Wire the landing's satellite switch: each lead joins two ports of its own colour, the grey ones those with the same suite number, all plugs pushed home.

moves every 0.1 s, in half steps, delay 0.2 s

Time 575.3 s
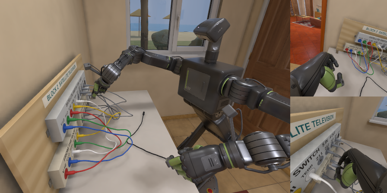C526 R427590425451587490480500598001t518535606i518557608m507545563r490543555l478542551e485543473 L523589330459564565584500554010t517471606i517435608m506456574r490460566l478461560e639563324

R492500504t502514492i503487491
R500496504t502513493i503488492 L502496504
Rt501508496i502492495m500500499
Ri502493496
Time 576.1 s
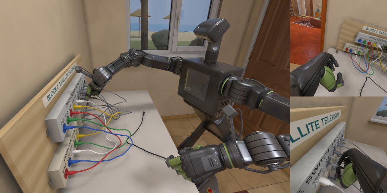C526 R422591424453588491482501598001t518535606i520557608m507545562r490543555l478542551e486545469 L523588330459564565584500554010t517471606i517435608m506456574r490460566l478461560e639563324

R498498502500504496500
R494498504
R492496504
R494494502
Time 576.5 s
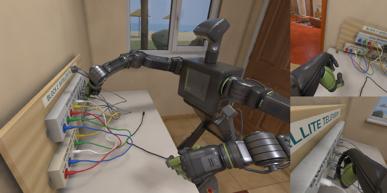C526 R422591424457590493486501599001t518535606i520557608m507545562r490543555l478542551e487546466 L523589330459564565584500554010t517471606i517435608m506456574r490460566l478461560e639563324

R492494502t502509495i501490494m500500501
R490494501t502511494i501488493
Rt503513494i501487492
Rt504515493i503485491
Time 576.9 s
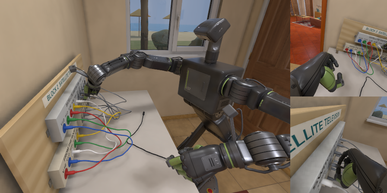C526 R421590424457590493486501599001t517535605i520557608m507545562r490543555l478542551e488546464 L523588331459564565584500554010t517471606i517435608m506456574r490460566l478461560e639563324

Rt504516491i502484489
Rt505517490i501483488
Ri504484489
Ri503484489
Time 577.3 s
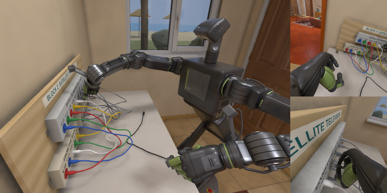C526 R420590424457590493486501599001t516535606i519557608m507545563r490543555l478542551e488546464 L523589330459564565584500554010t517471606i517435608m506456574r490460566l478461560e639563324

hold
hold
R506498504
R514498507
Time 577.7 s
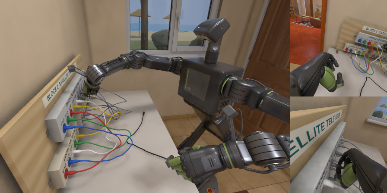C526 R420590424457590493486501599001t517535605i519557608m507545563r490543555l478542551e488546464 L523589330459564565584500554010t517471606i517435608m506456574r490460566l478461560e639563324

R512496507t503514493i503487492m500500499
Rt502509496i502491495
Rt501507497i501493496
hold
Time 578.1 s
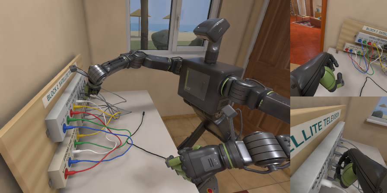C526 R421590425457590493486501599000t519535606i518557608m507545563r490543555l478542551e487545466 L523588330459564565584500554010t517471606i517435608m506456574r490460566l478461560e639563324

hold
L492492528498492498500
L483484553494482496500
L478478571492478494500
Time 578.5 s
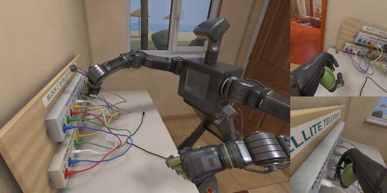C526 R421590424457590493486501599001t519535606i518557608m507545562r490543555l478542551e487545466 L522589331458564564584500554010t517471606i517435608m506456574r490460566l478461560e639563324

L476476577492474494500
L471474582492470494500
L467472590492468494500
L467470590494466494500
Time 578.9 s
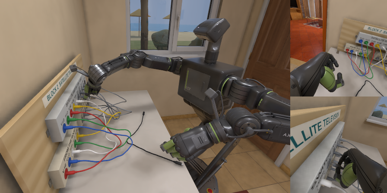C526 R421590425457590493486501599001t519535606i518557608m507545562r490543555l478542551e487545466 L517584346451570553573500568010t517471606i517435608m506456574r490460566l478461560e632562321

L469470588494468492500e364462488
L474474575494472492500
L478480561496478494500
L488488539498486496500
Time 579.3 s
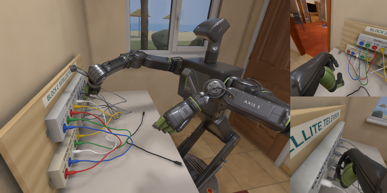C526 R421590424457590493486501599001t519535606i518557608m507545562r490543555l478542551e487545466 L510579364445575537555500583010t517471606i517435608m506456574r490460566l478461560e605555318

L497494516
hold
hold
hold
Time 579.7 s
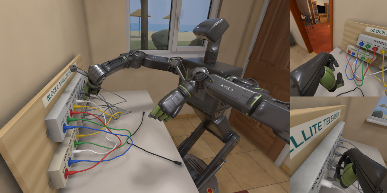C526 R421590425457590493486501599001t519535606i518557608m507545562r490543555l478542551e487545466 L507577371444577530548500588010t517471606i517435608m506456574r490460566l478461560e595552320

hold
R502500504500494500500
R502500504500486500500 L502498502
R502498504500486500500
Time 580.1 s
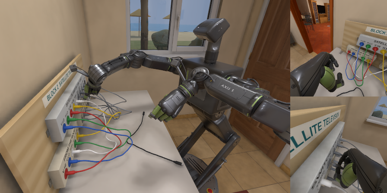C526 R421590424457590493486501599001t519535606i518557608m507545562r490543555l478542551e487545467 L507577371444577531548500588010t517471606i517435608m506456574r490460566l478461560e595552320

R500498504500490500500
R496498502500494500500
R494498502
R494498502
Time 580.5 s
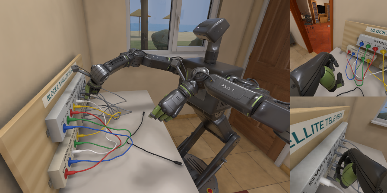C526 R421590425458590489477501597001t519535606i518557608m507545562r490543555l478542551e486544470 L508577371444577531548500588010t517471606i517435608m506456574r490460566l478461560e595552320

R494498502
R494498502
R492498502t501509496i502490494m500500501
Rt501511495i502488493
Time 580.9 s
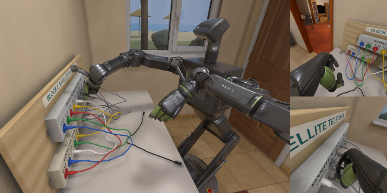C526 R420590424458590489476500597001t518535606i518557608m507545562r490543555l478542551e486545469 L508577371444577531548500588010t517471606i517435608m506456574r490460566l478461560e595552320

Rt502513494i503487492
Rt503514493i503485491
Rt503516491i502484489
Rt504517491i504483489
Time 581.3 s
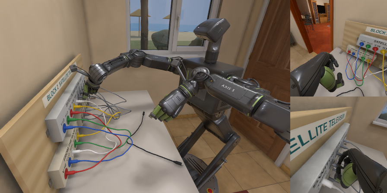C526 R419590424458590489477500597001t517535605i519557608m507545563r490543555l478542551e486545469 L508577371444577531548500588010t517471606i517435608m506456574r490460566l478461560e595552320

hold
R496498502498502502500t504522486i505479484r500500501
R496498500498506508500t506528479i507473477
R494498500497510512500t506529478i507473476
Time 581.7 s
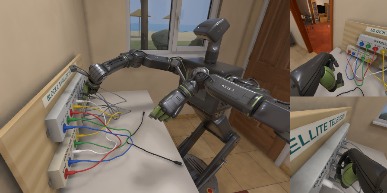C526 R419590424457590489477501597000t517536605i518557608m507545563r490543555l478542551e486545469 L508577371444577531548500588010t517471606i517435608m506456574r490460566l478461560e595552320

R490498497497508510500t506530477i507472475
R486496497t506529478
R482496497
R480496497
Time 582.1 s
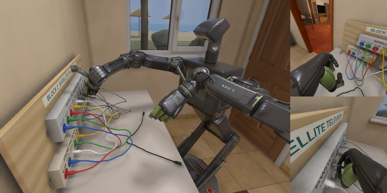C526 R418590423452587491482501598000t515538605i518559608m507545563r490543556l478542551e487546466 L508577371444577531548500588010t517471606i517435608m506456574r490460566l478461560e595552320

R478496497
R484498497
R484498499500500502500
R484498499
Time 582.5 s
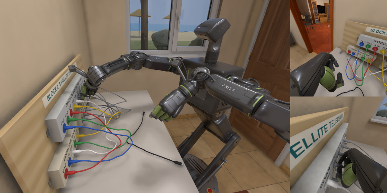C526 R417590423452587491482501598000t514539605i518560608m507545563r490543556l478542551e487547464 L508577371444577531548500588010t517471606i517435608m506456574r490460566l478461560e595552320

hold
hold
R492498504t505518487i505477485 L503506486500512498500
R498498506500500500500t501505498i501493498 L512514469498526498500
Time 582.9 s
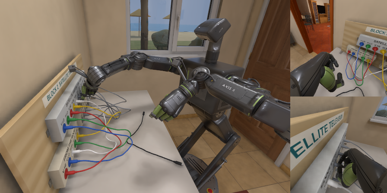C526 R417590423451587491483500599000t514540604i518561608m507545563r490543556l478542551e488548463 L508577371444577531548500588010t517471606i517435608m506456574r490460566l478461560e595552320

Rt500499500i500501500 L521520455498538498500
R500496504t500497500i500504500 L525522449498544498500
R512480507500496500500t500493500i499506500m500500501r500499501l500500501 L529522448498548498500
R529462510498494500500t502491501i499506499m500499505r500498503l500498504e496464534 L531522448496550498500
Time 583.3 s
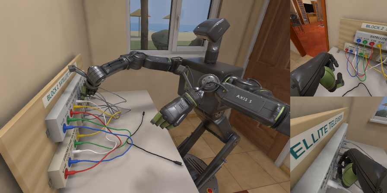C526 R417590423451587491483500599001t514537605i518562608m507545563r490543556l478542551e487547465 L512581362455578543569500572010t517471606i517435608m506456574r490460566l478461560e615558318

R553454515498488502500t503493501i500502499m500498507r500496505l500499503e495450556 L531520448496550500500
R573458518500484506500t503497501i500499499m500498508r500498506l501498505 L529522446496548500500
R584466509498478506500i500498500m500500506r500500504l501500503 L529522446496548500500
R590474495498472504500m500501504r500501503l500500503 L527524445496550500500
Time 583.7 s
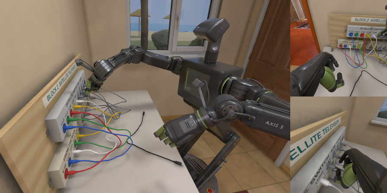C526 R430580425449585485472500596010t517529606i517566607m507543571r490540562l478540555e486538477 L520588348477580556592500539010t517471606i517435608m506456574r490460566l478461560e629561320

R593482477500464500500r500500502l500500502 L525522449494548500500
R594490461500458498500r500500502e507476516 L525520455494544500500
R593494453500456498500r500500502e510478505 L520514465496538500500
R593494453500456498500l501500501e508484498 L515510475498528502500
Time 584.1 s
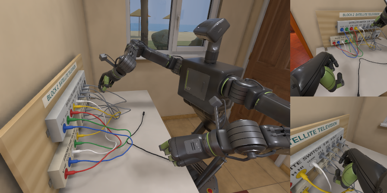C526 R448577419453584473450500586010t517529606i517565608m507544573r490540564l478540558e487532485 L525592337495581558600500509010t517471606i517435608m506456574r490460566l478461560e627563320

R595496453500454498500m500500501e506488494 L509504488498516500500
R595498453500454498500e507488488 L504498500
R593498453500454498500l500499501
R593498451500454498500
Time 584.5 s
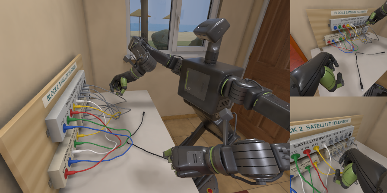C526 R469577408466584459424500564010t517529606i517565608m507544574r490541566l479540559e488528484 L528594334503582557600500495010t517471606i517435608m506456574r490460566l478461560e624564319

R591498451500454498500
R591498451500454500500
R593498451500454500500e512490469
R593500453500454498500e514492467
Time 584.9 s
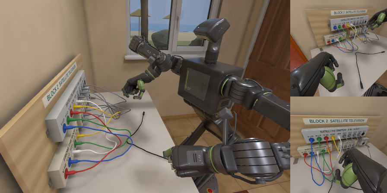C526 R490577396482585450406500534010t517529606i517565608m507544574r490541566l478539559e490528479 L528594334503582557600500495010t517471606i517435608m506456574r490460566l478461560e624564319

R591504453500454498500e510500467
R589514455500452500500
R585530457500448500500
R579550458502448498500
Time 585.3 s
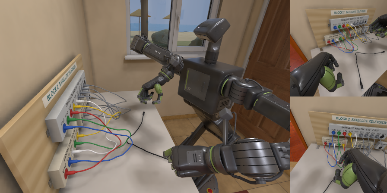C526 R511578385500585448400500499010t517529606i517565608m507544574r490541566l478539559e492527471 L528594334503582557600500495010t517471606i517435608m506456574r490460566l478461560e624564319

R568566464500448498500e492542471
R558578469500450500500
R550588475500452500500
R545592479500454500500e489566477
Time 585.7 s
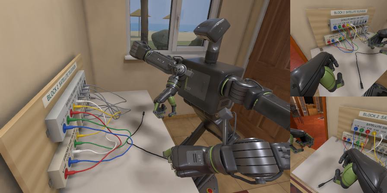C526 R527592376520586453408500460010t517529606i517565608m507544574r490541566l478539560e491536464 L528594334503582557600500495010t517471606i517435608m506456574r490460566l478461560e624564319

R543594478500454500500e493562478
R539594480500454500500e497564478
R531594484500456500500e497564484
R521590489500460500500e499560488
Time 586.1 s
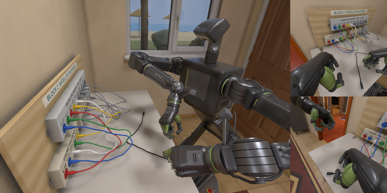C526 R538613371535586464428500431010t517529606i517565608m507544574r490541566l478539560e489550460 L528594334503582557600500495010t517471606i517435608m506456574r490460566l478461560e624564319

R510576495498466500500e500548492
R504558500498474500500
R500532502500486500500
hold
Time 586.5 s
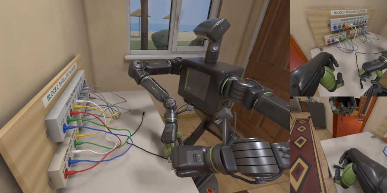C526 R541630369543586474449500414010t517529606i517565608m507544574r490541566l478539560e488560458 L528594334503582557600500495010t517471606i517435608m506456574r490460566l478461560e624563319

hold
hold
R494508492
R489518481
R487524479
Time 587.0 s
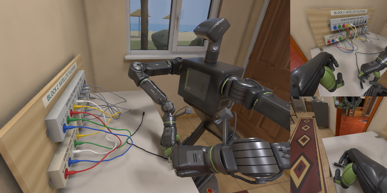C526 R541632369544586475451500413010t517529606i517565608m507544574r490541566l478539560e489562458 L528594334503582557600500495010t517471606i517435608m506456574r490460566l478461560e624563319

R489524481
R495522490
R498520498
R498520500
